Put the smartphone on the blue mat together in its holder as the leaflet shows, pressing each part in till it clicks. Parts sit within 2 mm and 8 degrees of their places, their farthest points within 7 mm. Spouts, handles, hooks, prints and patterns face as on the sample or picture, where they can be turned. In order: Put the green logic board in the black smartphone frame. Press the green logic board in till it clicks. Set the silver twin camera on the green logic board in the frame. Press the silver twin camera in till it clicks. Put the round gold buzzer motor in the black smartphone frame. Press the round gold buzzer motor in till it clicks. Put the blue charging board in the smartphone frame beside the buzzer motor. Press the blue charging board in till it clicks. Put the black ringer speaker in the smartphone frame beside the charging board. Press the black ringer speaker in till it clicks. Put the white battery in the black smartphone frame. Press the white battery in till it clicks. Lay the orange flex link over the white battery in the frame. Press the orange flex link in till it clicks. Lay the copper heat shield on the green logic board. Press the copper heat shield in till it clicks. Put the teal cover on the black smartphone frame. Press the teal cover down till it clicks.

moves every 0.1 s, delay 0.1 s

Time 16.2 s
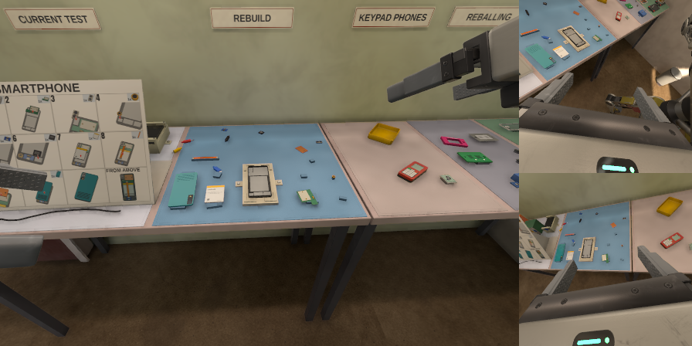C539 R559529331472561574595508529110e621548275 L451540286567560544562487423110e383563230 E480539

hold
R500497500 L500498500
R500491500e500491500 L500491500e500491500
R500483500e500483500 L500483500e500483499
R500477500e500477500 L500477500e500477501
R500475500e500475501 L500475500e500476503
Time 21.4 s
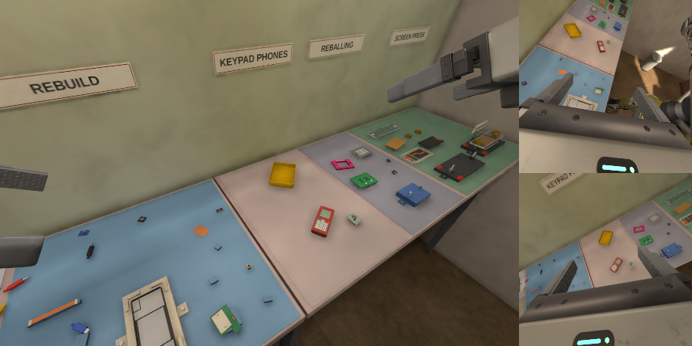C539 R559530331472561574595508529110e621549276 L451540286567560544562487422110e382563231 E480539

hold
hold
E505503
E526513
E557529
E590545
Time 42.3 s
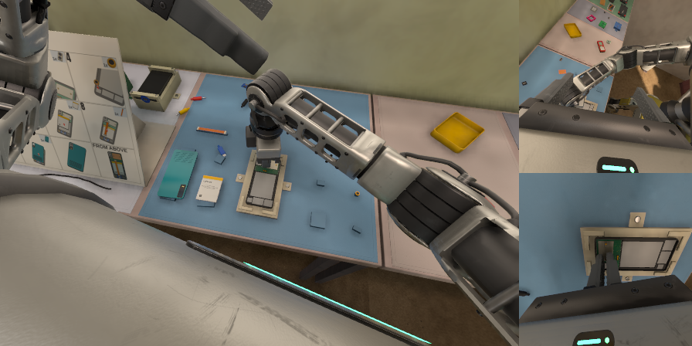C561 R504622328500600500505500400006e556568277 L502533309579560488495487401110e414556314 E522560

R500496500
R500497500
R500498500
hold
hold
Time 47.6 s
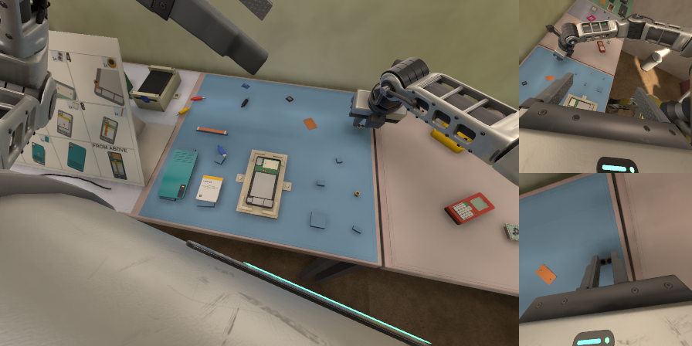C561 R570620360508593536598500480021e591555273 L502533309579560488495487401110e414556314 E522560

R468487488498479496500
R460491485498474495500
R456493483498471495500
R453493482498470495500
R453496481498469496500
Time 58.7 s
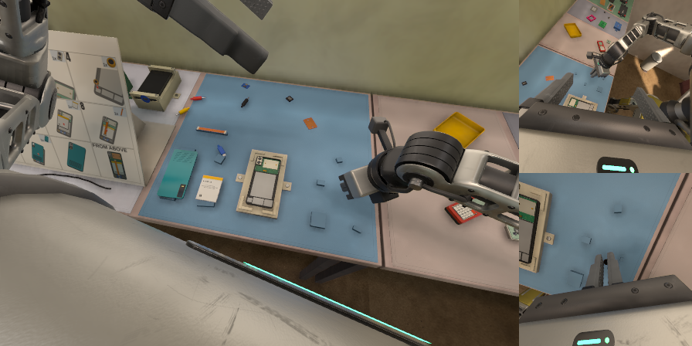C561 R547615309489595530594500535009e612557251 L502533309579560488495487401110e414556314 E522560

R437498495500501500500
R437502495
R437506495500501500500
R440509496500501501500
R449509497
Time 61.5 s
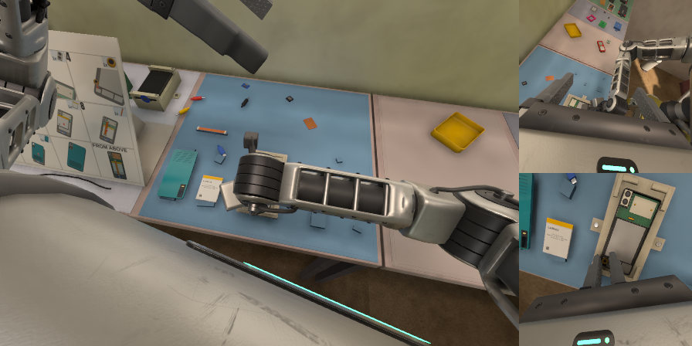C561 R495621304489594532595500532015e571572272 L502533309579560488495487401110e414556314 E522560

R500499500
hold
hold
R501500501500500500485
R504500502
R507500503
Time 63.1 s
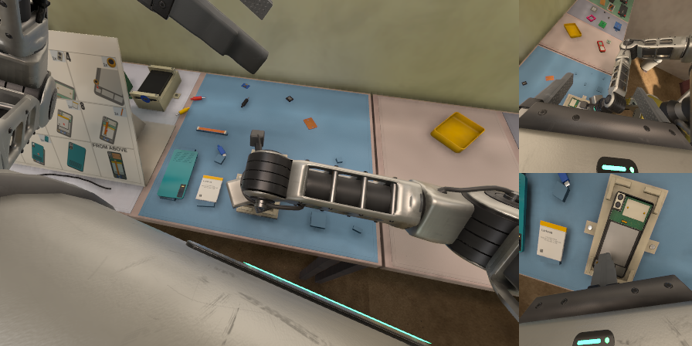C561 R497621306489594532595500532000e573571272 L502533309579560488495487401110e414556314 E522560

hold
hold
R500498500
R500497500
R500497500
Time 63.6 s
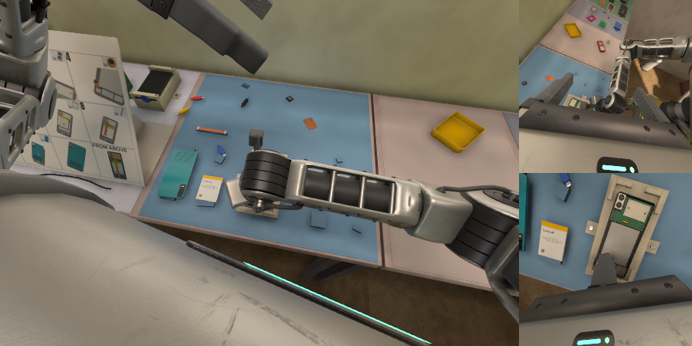C561 R497621306489594531595500532000e573571272 L502533309579560488495487401110e414556314 E522560

R500498500
hold
hold
hold
R497500498
R494501497
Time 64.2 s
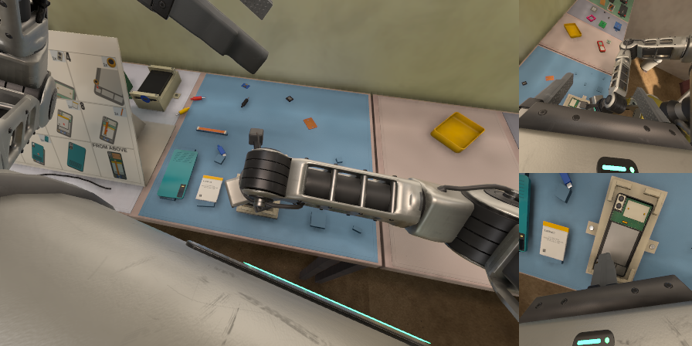C561 R497620306489594532595500532000e573571272 L502533309579560488495487401110e414556314 E522560

R495502498
R498503499
hold
R500502500
R500501501
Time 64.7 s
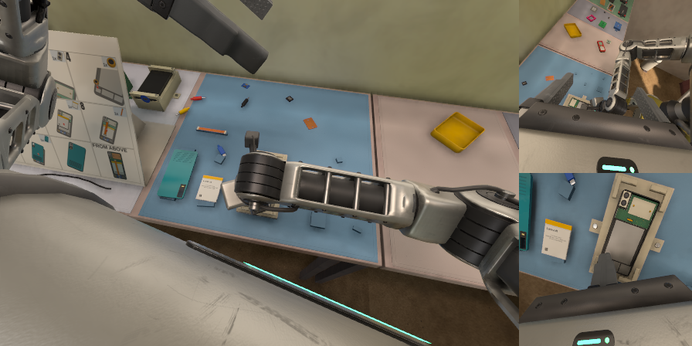C561 R495621305489594532595500532000e571572272 L502533309579560488495487401110e414556314 E522560

R500501501
R500501502
R500501502
R500501502
hold
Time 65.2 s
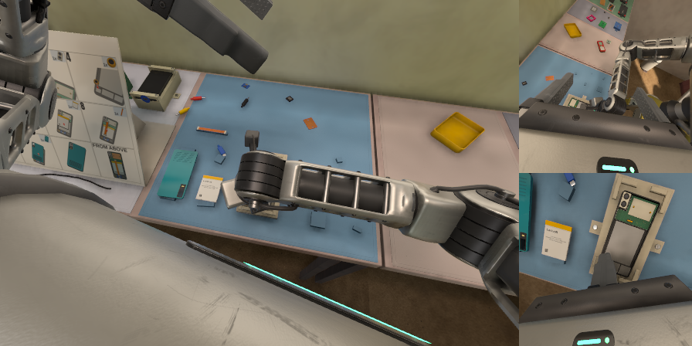C561 R495621306489594531595500532000e571572272 L502533309579560488495487401110e414556314 E522560

hold
hold
R500503500
R501506500
R501510499
R502514499
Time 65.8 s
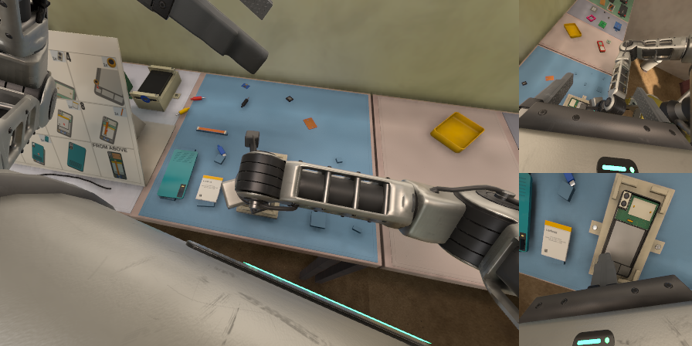C560 R495622306489594532595501532000e571572272 L502533309579560488495487401110e414556314 E522560

R502517498
R503521498
R503522498
R503521498
R502514499
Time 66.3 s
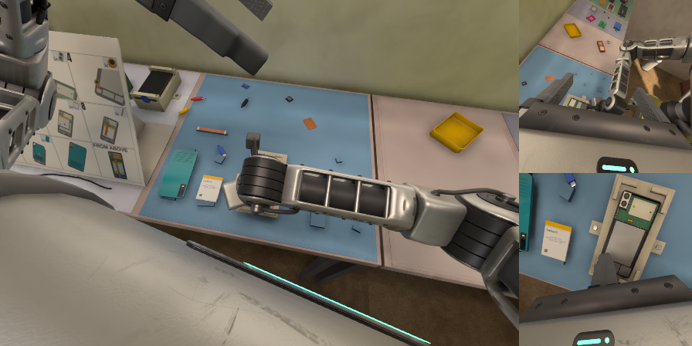C560 R495622306487593534595501532000e572572272 L502533309579560488495488401110e414556314 E522560

R501507499
R501498500
R500491500e499492506
R499490501e499492505
hold
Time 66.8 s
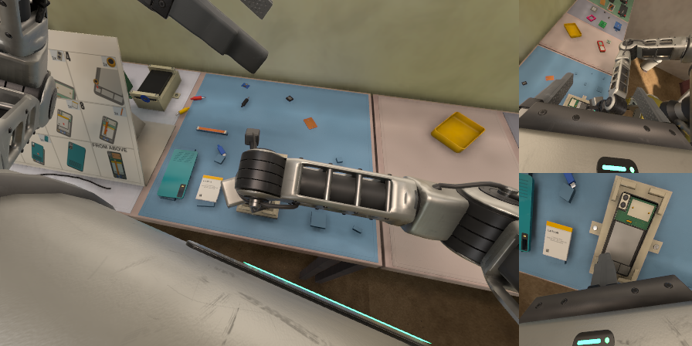C561 R495619306489594532595500532000e572571273 L502532309579560488495487401110e414556314 E522560

hold
hold
R502498500500500500540 L499505505501499500460
R507494499 L498511511503497501460
R517489497 L497520521506494502460
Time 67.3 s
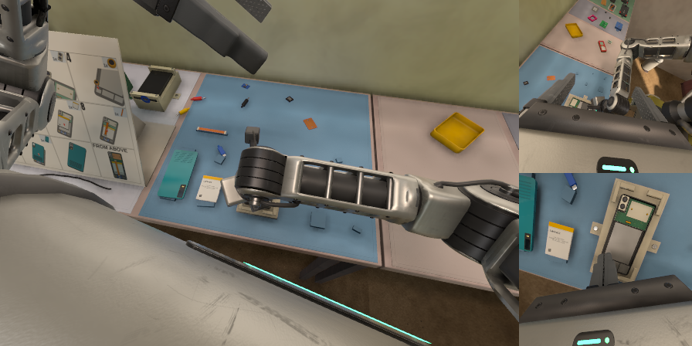C561 R495618306489594531595500532016e572570273 L502534311579561490496488401089e413557313 E522560

R529486495500500499500 L496529531509491502460
R541483493499500498500 L495536539511488502460
R551481492 L494541543512487502486
R557482491499500498500 L493542545513487502500
R560484490499500497500 L493542546514486501500
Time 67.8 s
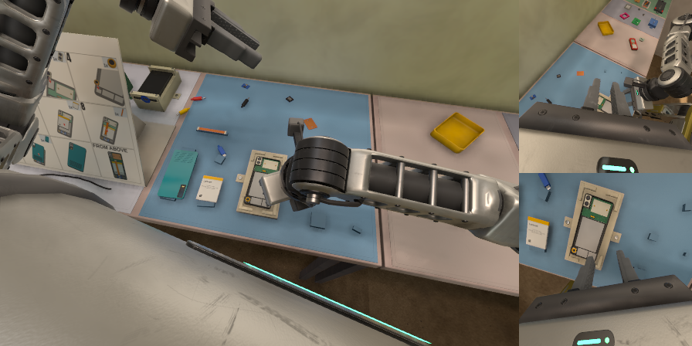C561 R516609302491595531595499532040e588565269 L499552330576563516515507401020e406563303 E522560

R561489489499501496500 L493542546514486500500
R561494489499501496500 L493541546514486500500
R562498490499501495500 L493541546513486499500
R562500490500501494500 L493541546511487498500
R556502491500501494500 L496539546506486498500
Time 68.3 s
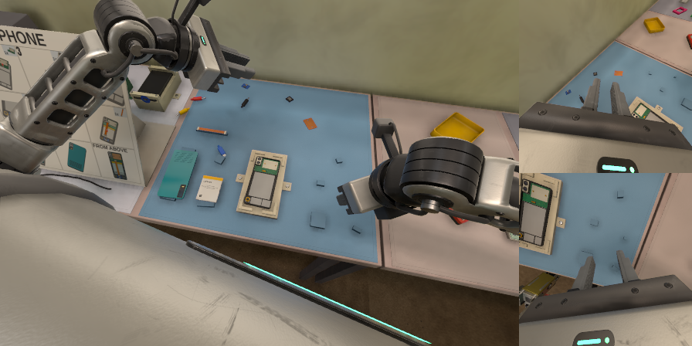C561 R550605297499595530595492531040e613555250 L495575355568555549539530413020e403573290 E522560

R548502492499501495500 L500538547500485498500
R534501495499500496500 L505537548491484498500
R521501497500500497500 L509536548483482498500
R510501499 L511534548480480498500
L511533547479479499500
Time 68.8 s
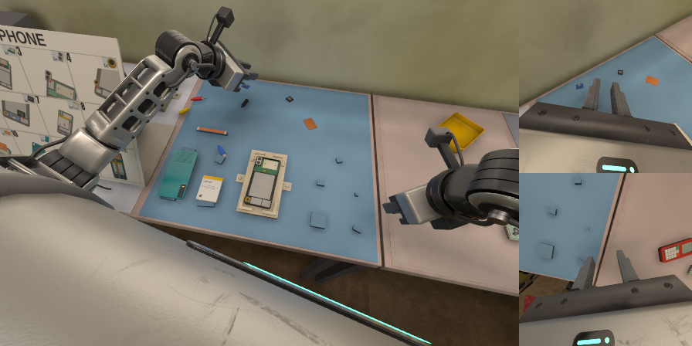C561 R570606294506595530594485530040e623548234 L496596380553561559564518425020e420583293 E522560

L508531543481481500500
L503529538484483501500
L496527530488488502500
L490524523491492503500
L486520516494495503500
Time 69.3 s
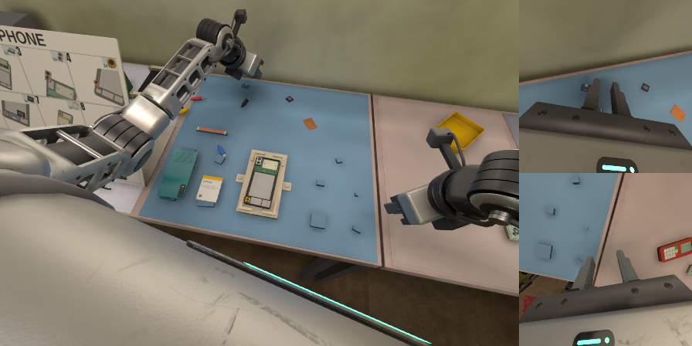C561 R570606294506595530594485530040e623548233 L496611399536577552582501443020e442579308 E522560

L486516512496497503500
L490511508497499502500
L494507505498500501500
hold
hold
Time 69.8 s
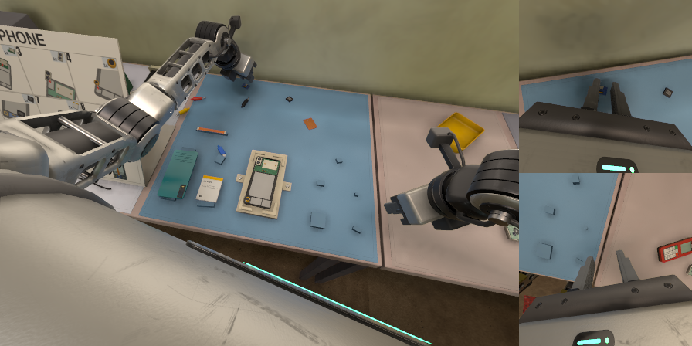C561 R570606294506595530594485530040e623548233 L490619405530583547585500447020e445574313 E522560

hold
hold
L499504501
L499508502500499501500
L499510502
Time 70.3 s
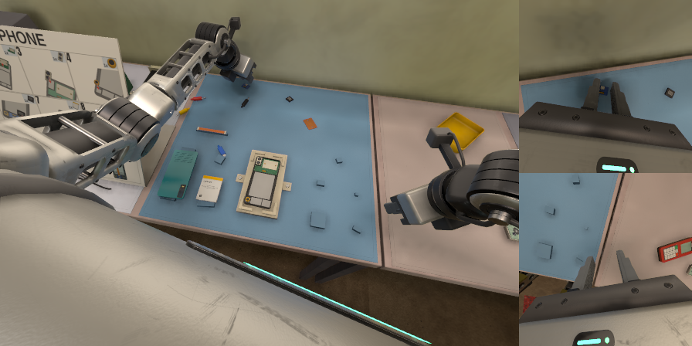C561 R570606294506595530594485530040e623548233 L490620406530583548585500447020e445574313 E522560

L499510502e506502499
Re501497501 L499508501
L500505500
L500502500
hold
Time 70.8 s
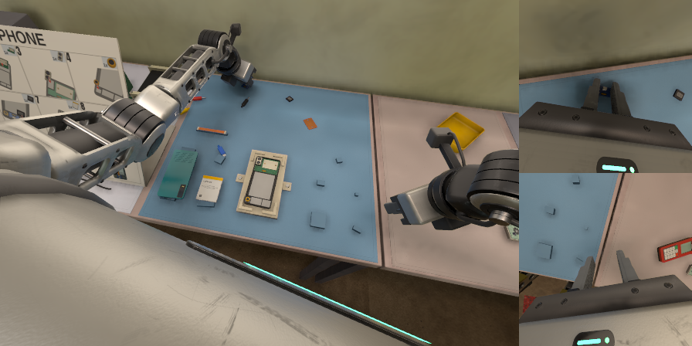C561 R570606294506595530594485530040e623547233 L490624406529583548585501448020e447575313 E522560

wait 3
L500501500
hold
hold
L500502500500500500486
hold
R500500500
L500502500
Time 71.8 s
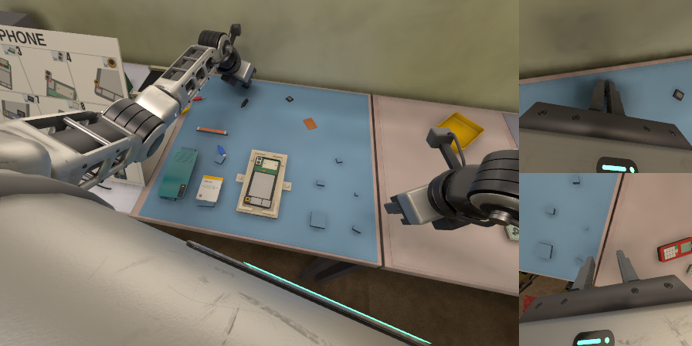C561 R570606294506595530594485530040e623547233 L490624406529583548585501448007e447575313 E522560

hold
L500502500500500500497
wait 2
L500499500
L500495499
L500489499500501501500
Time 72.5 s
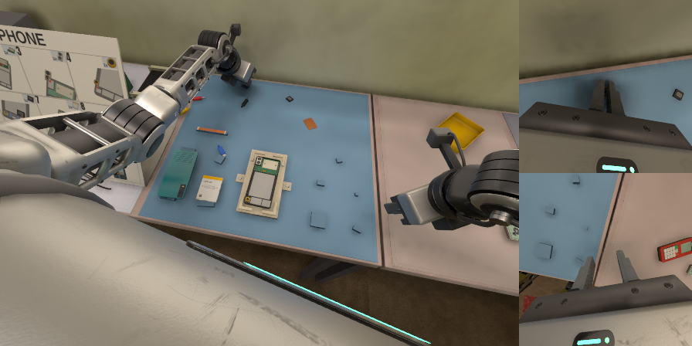C561 R570606294506595530594485530040e623547233 L490624406529583548585500448006e447575313 E522560

L500484496500503502500
L501483490499507505500
L501485482498512509500
L502489473498519512500
L502493466497525515500
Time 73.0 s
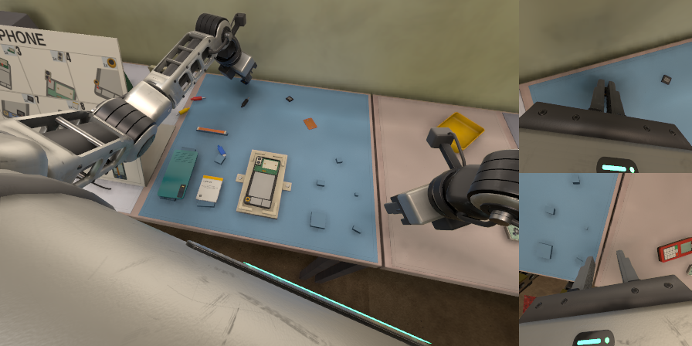C561 R570605294506595530594485530040e623547233 L490616400527586542576508436006e444574313 E522560

L503496462496528515500
L503496462495529515500
L502496461495530514500e492499500
L503495461494530512500e494499500
L503495460493531511500e494497501
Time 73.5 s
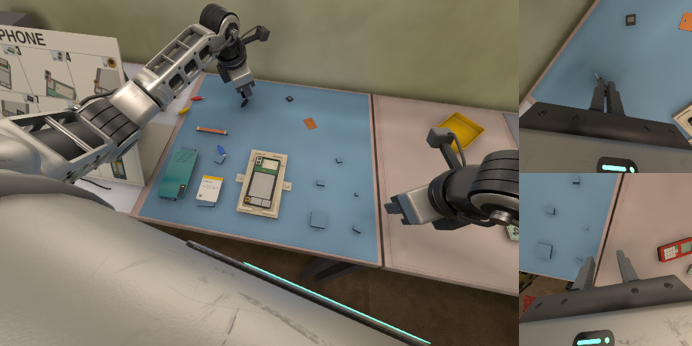C561 R570605294506595530594485530040e623547233 L492613381520595525535517408006e437574312 E522560

L503495460493532510500e495496502
L503495461492532508500
L503496461492531506500
L503497461491531505500
L503500460490532504500e495491505
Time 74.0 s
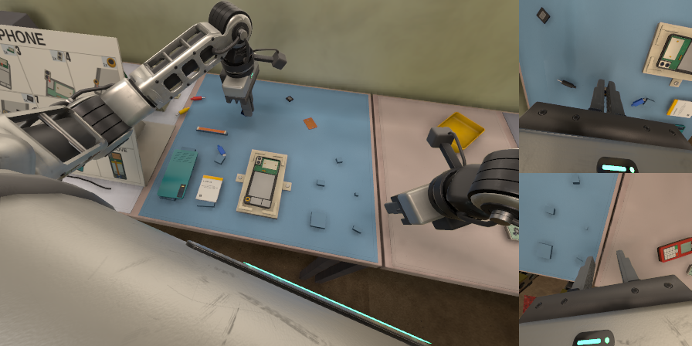C561 R570605294506595530594485530040e623547233 L493611360511599503475506403006e434572312 E522560

L503502461490532502500e492486508
L503504461489531501500e493486508
L503504460488531499500e496489507
L503504460488531498500e498490506
L502504461488530497500e500494504
